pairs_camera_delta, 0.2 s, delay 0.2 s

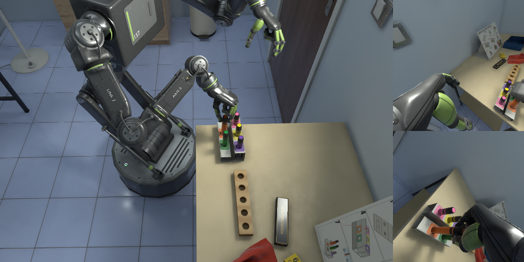R 102 -42 1061, -1 87 50, 100 5 -7, 6, tips 15 32 124, 15 61 125, 7 45 62, -10 43 56, -22 42 51. L 231 -293 1052, -18 84 52, -88 -37 30, 88, tips 15 5 124, 24 -98 125, 6 -98 125, -9 -40 66, -21 -39 60. Base. Camera 967, -3 -58 -81

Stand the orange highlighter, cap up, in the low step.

R: position x=-1 y=+1 z=+3 rotation rx=+0.0 ry=+0.0 rz=+0.0 grip=-6 thumb thumb_x=+2 thumb_y=+12 thumb_z=-4 index index_x=+2 index_y=-11 index_z=-4 middle middle_x=+0 middle_y=+0 middle_z=+0 ring ring_x=+0 ring_y=+0 ring_z=+0 little little_x=+1 little_y=-1 little_z=+1 | L: position x=+0 y=+0 z=+0 grip=+1 thumb thumb_x=+0 thumb_y=+0 thumb_z=+0 index index_x=+0 index_y=+1 index_z=+0 middle middle_x=+0 middle_y=+0 middle_z=+0 ring ring_x=+0 ring_y=+0 ring_z=+0 little little_x=+0 little_y=+0 little_z=+0 | base forward=+0 left=+0 turn_left=+0.0
